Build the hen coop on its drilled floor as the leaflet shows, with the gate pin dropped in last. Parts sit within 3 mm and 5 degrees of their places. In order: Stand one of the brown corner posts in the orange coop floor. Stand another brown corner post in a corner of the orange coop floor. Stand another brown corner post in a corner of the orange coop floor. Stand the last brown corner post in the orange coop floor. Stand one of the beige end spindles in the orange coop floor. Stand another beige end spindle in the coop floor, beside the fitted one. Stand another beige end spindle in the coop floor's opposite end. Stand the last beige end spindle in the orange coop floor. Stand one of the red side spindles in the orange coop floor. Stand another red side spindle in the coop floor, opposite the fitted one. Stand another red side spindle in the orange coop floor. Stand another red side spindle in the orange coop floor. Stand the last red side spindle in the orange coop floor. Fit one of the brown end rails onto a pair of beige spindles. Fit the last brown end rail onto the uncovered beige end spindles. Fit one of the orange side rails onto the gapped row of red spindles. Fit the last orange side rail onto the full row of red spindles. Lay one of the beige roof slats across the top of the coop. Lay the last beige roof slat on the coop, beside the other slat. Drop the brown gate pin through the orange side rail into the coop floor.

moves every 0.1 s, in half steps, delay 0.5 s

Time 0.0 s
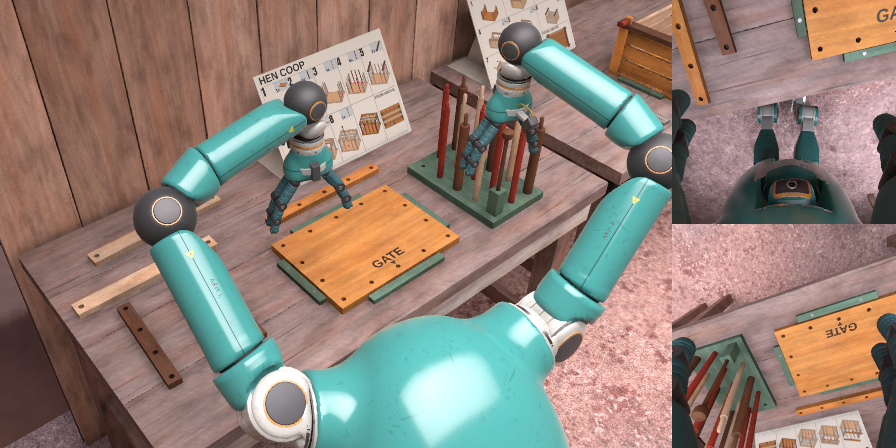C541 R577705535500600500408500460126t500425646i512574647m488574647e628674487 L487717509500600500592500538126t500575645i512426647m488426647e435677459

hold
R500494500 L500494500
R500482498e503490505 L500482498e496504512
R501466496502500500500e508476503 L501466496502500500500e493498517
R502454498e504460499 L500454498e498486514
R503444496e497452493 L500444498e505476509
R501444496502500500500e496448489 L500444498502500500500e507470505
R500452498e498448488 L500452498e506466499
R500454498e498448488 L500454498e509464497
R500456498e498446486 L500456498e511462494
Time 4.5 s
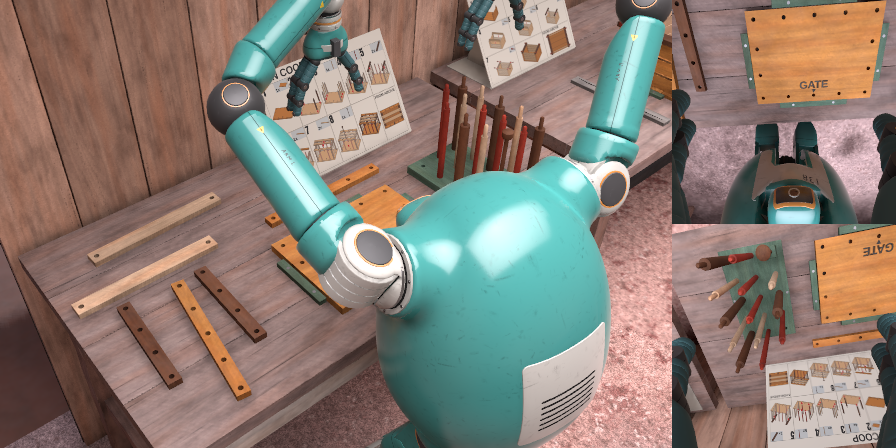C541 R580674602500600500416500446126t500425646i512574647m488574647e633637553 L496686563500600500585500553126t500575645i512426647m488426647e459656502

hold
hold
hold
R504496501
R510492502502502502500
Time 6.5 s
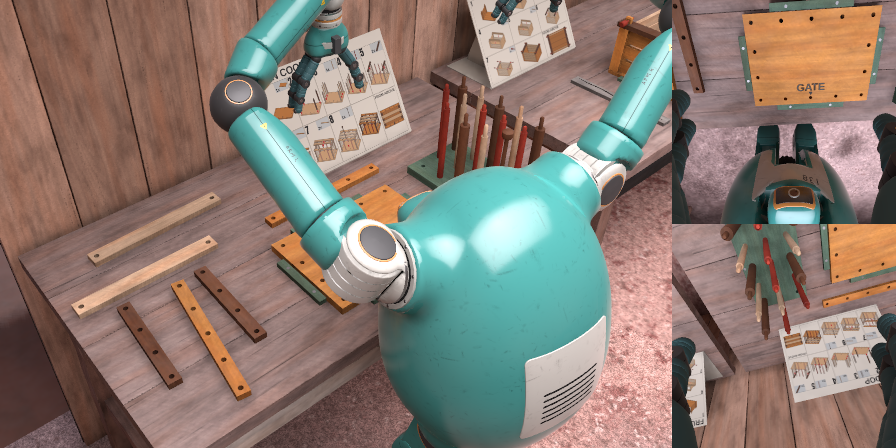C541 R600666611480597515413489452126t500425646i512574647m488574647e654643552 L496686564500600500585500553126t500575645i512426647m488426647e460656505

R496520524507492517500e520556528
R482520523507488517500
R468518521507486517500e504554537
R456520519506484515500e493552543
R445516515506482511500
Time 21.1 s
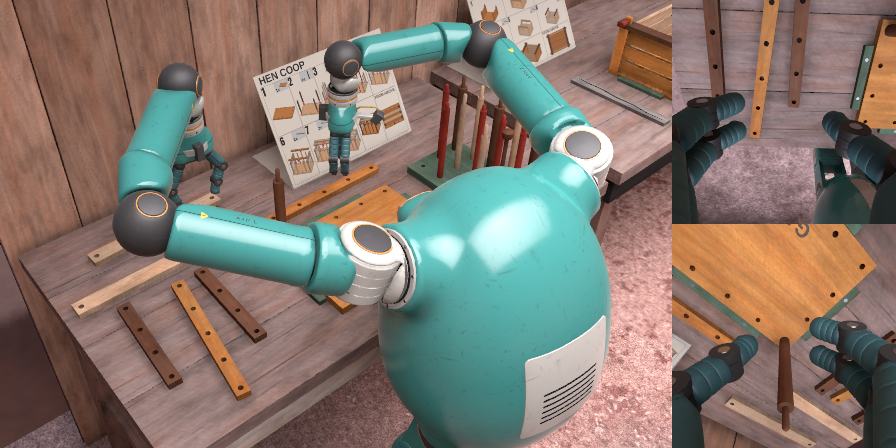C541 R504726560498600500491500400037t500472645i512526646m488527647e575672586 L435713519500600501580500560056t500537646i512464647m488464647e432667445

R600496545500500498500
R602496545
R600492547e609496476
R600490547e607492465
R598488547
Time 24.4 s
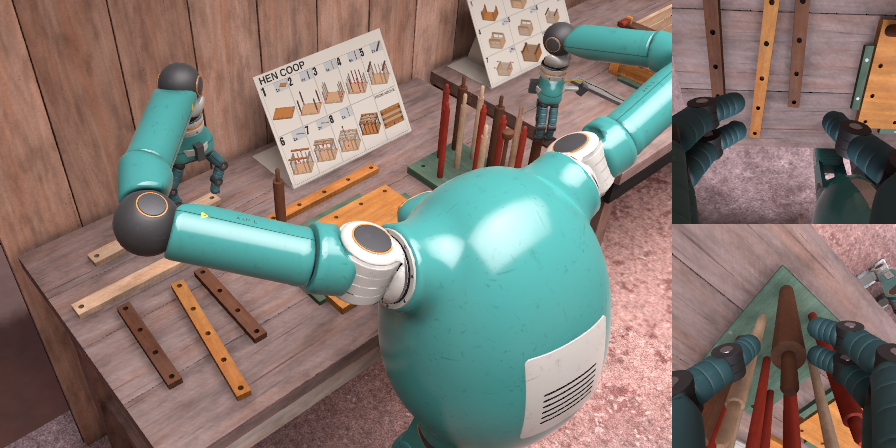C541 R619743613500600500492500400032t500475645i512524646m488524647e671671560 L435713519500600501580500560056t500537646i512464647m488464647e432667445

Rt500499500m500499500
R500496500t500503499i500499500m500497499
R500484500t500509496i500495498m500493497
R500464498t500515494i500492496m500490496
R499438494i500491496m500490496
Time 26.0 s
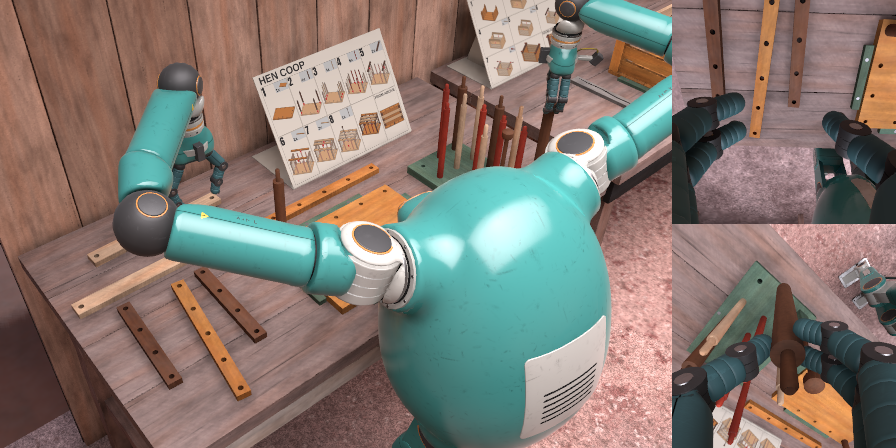C541 R616715596500600501492501400014t500484645i512514646m488516647e675668551 L435713519500600501580500560056t500537646i512464647m488464647e432667445

R401492449
R399494451
R398496453498500502500t500511496i500492497m500489496e392486567
R399498451t500510497i500493498m500490497e390482555
R401500449
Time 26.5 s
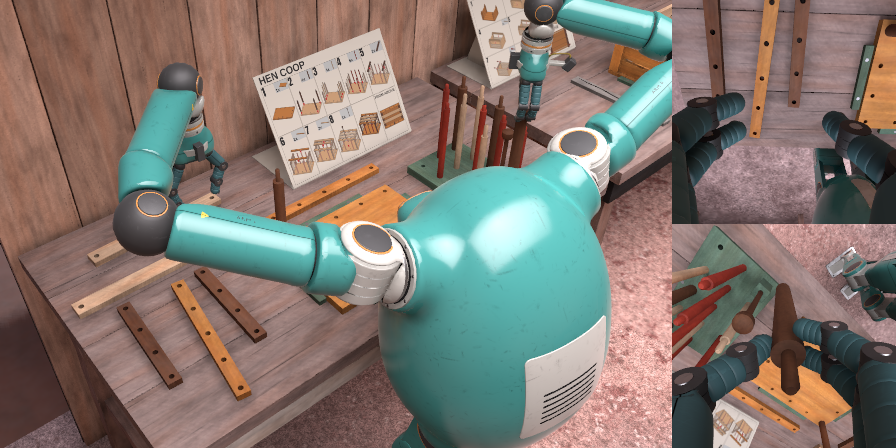C541 R595708578500600501492501400013t500485645i512514646m488516647e666668564 L435713519499600501580500560056t500537646i512464647m488464647e432667445

R403504449t500510496i500494498
R403508449498500502500
R403512447t500511495i500493497m500489496e385486511
R406516444t500512495i500492497m500488496e390486502
R408520442t500514494i500490496m500487495e390492494
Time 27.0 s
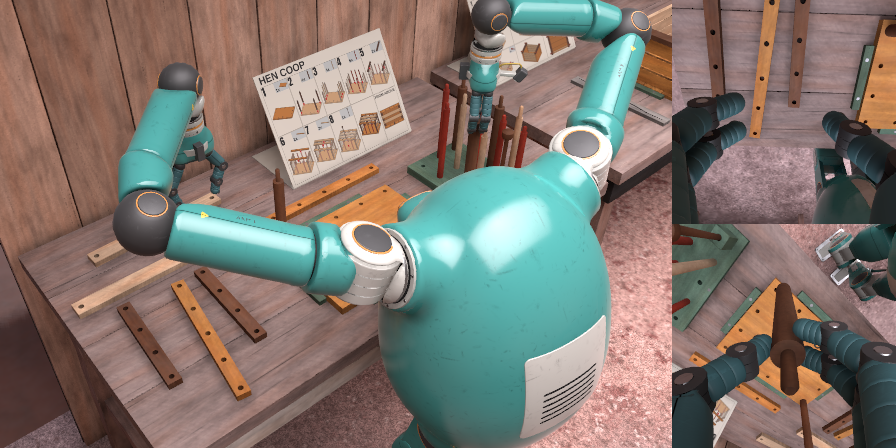C541 R568707565500600500492500400014t500484645i512514646m488516647e638665584 L435713519499600500580500560056t500537646i512464647m488464647e432667445

R410526443500500502500e390500488
R412532441e396502481
R417538440e399508475
R419542440e404510468
R421548440e409516465
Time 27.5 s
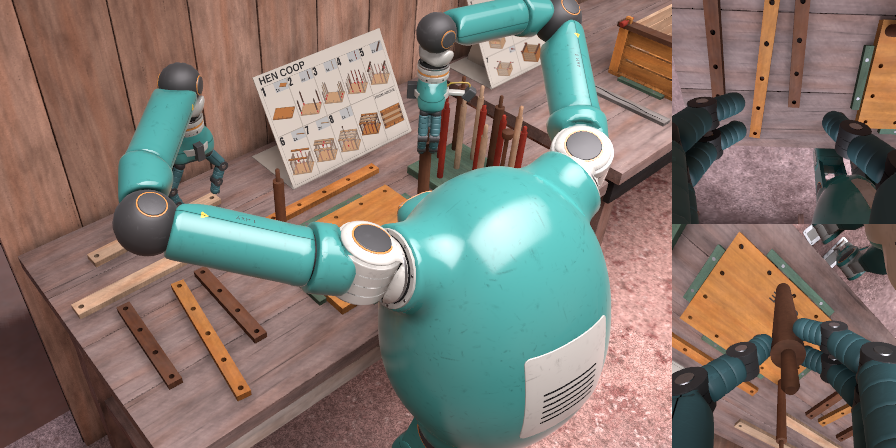C541 R542709551500600499492499400014t500485645i512514646m488516647e605661589 L435713519499600500580500560056t500537646i512464647m488464647e432667445

R424552443e413522461
R434560448e423528465
R444562458e436530469
R466552474
R484538489
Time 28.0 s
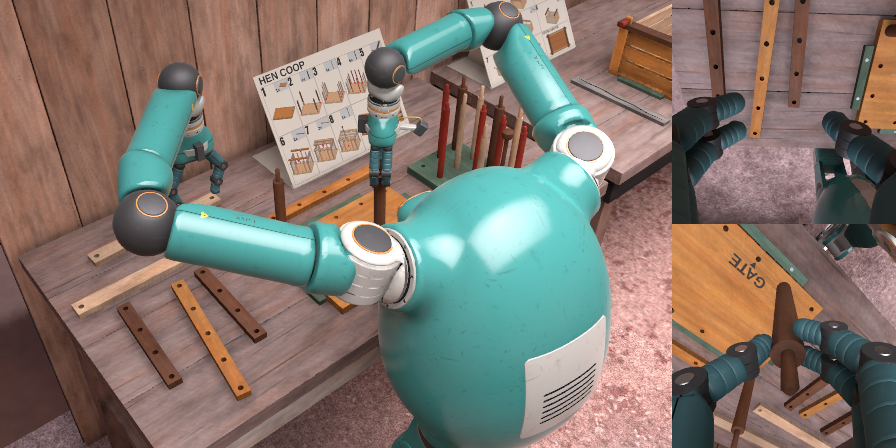C541 R519719534500600499492499400013t500485645i512514646m488516647e576662583 L435713519499600501580500560056t500537646i512464647m488464647e432667445

R496522497
Rt500509496i500494498m500490496
hold
hold
R500506502
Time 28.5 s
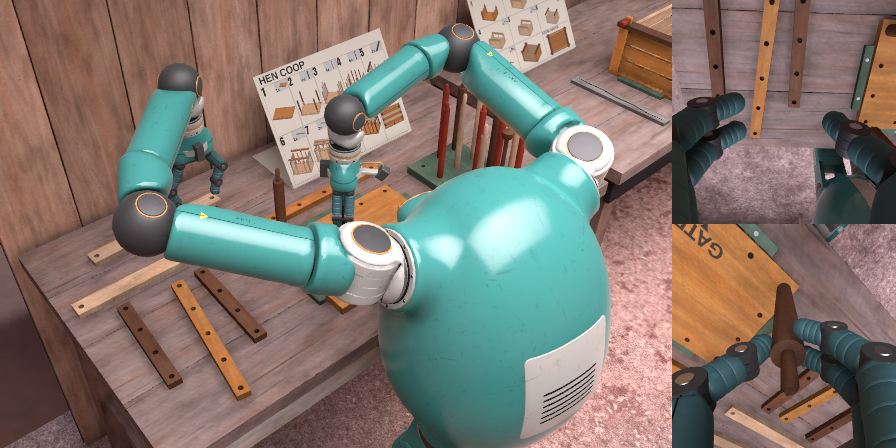C541 R503734522500600499492499400013t500485645i512514646m488516647e557669574 L435713519500600501580500560056t500537646i512464647m488464647e432667445

R500514502
R502516502
R500514500
R500514500
R502516500500500502500
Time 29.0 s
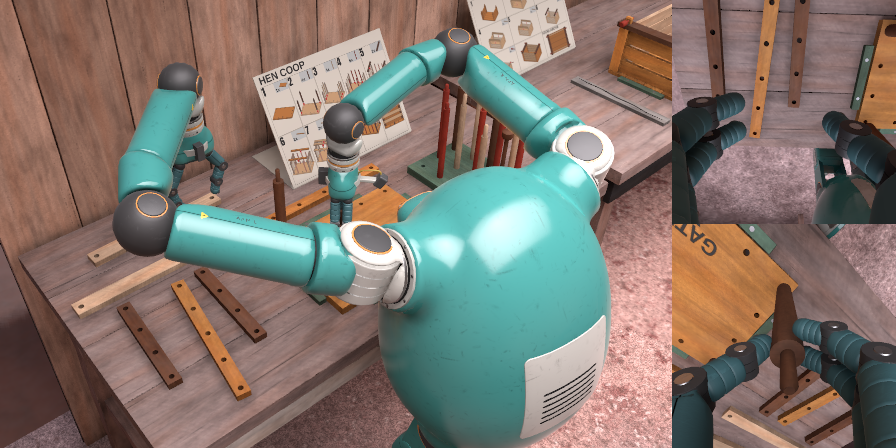C541 R502736521499600499492499400014t500484645i512514646m488516647e556671574 L435713519500600501580500560056t500537646i512464647m488464647e432667445

R504518501
R504516501500500502500
R502510498
hold
R500502500t500510496
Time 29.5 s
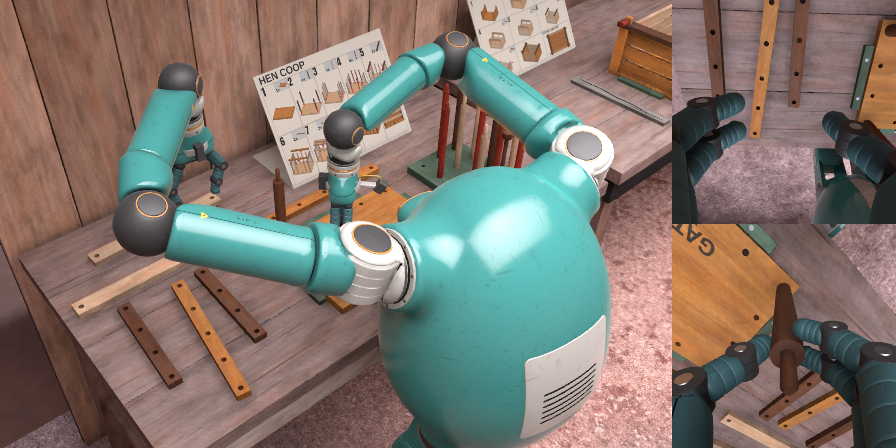C541 R502740522499600499492499400014t500484645i512514646m488516647e556673575 L435713519500600501580500560056t500537646i512464647m488464647e432667445

Rt500509497
Rt500508497i500495498m500492497 L500500500
R500500500t500503499i500498499m500497499
Rt500499500i500501500m500501500
R500498500t500498500i500502500m500502500
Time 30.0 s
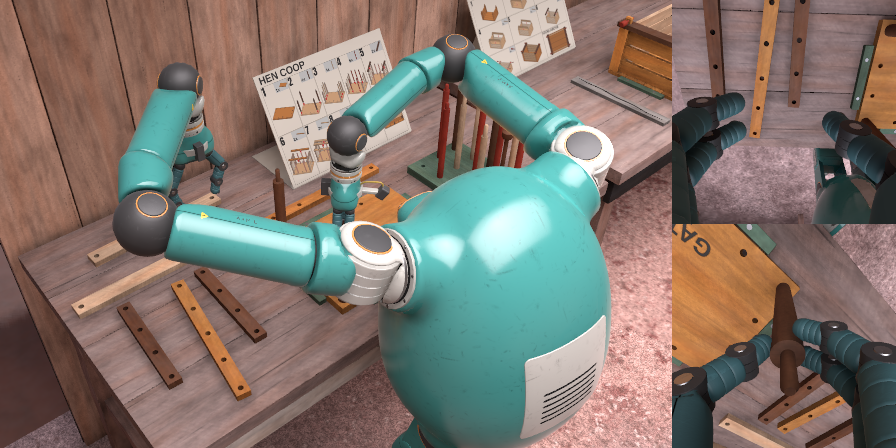C541 R503743522498600498492498400014t500484645i512514646m488516647e556674575 L435713519500600501580500560056t500537646i512464647m488464647e432667445

R500496500t500497500i500503500m500503500
R500482500t500496500i500504500m500504500
R500462502t500491500i500510500m500509500
R502436502m500507500
R503414505e517450493
R506400511e523442494
R509396518e529448497
R517404531e536460504
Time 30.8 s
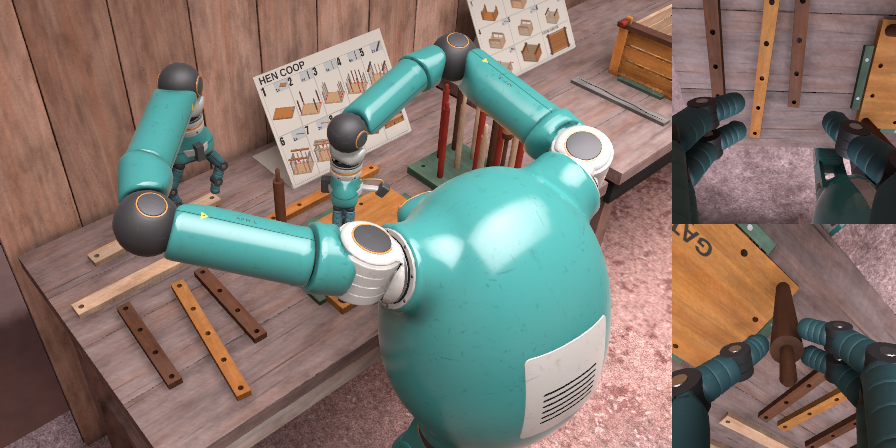C541 R503740522498600498492498400023t500480645i512518646m488520647e557674575 L435713519500600501580500560056t500537646i512464647m488464647e432667445

R523412546
R530444564
R536472577
R542490590
R547498597e573512538
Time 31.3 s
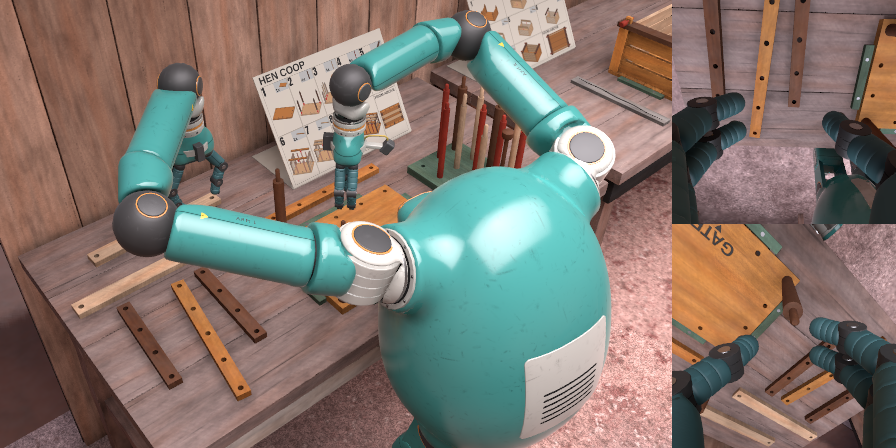C541 R505716525498600499492498400036t500473645i512526646m488526647e562662575 L435713519500600501580500560056t500537646i512464647m488464647e432667445

R549502597502500498500
R547502597
R545502597
R547504597
R548502599e566514515
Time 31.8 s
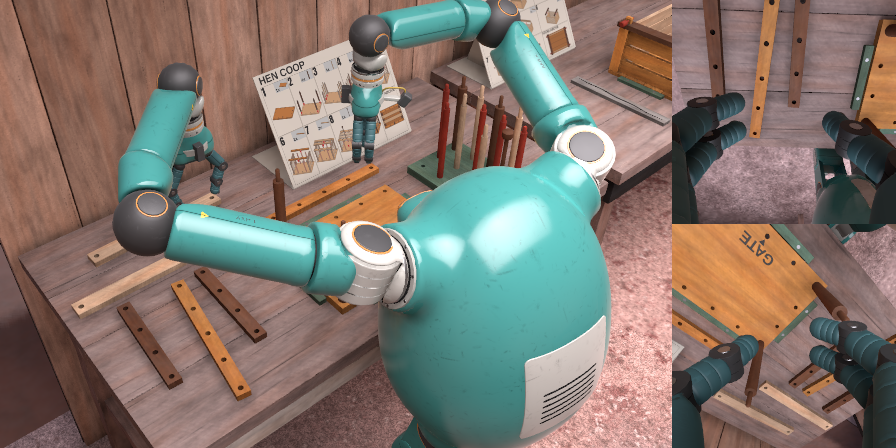C541 R514705545498600498492498400037t500473645i512526646m488526647e577659582 L435713519500600501580500560056t500537646i512464647m488464647e432667445

R546502599e561510510
R547502597
R547502597
R547502597
R547502597
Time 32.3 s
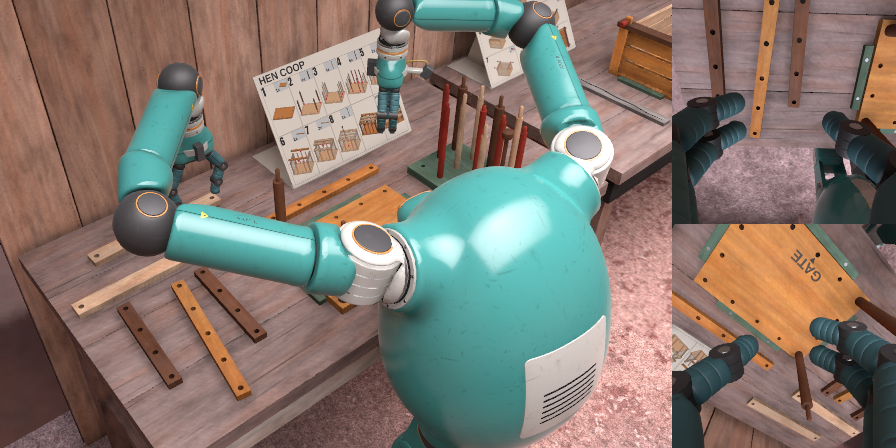C541 R526706571498600499492499400037t500473645i512526646m488526647e596664590 L435713519500600501580500560056t500537646i512464647m488464647e432667445

R549502597502500498500
R549504595e527504498
R549506593
R551504596
R551508594
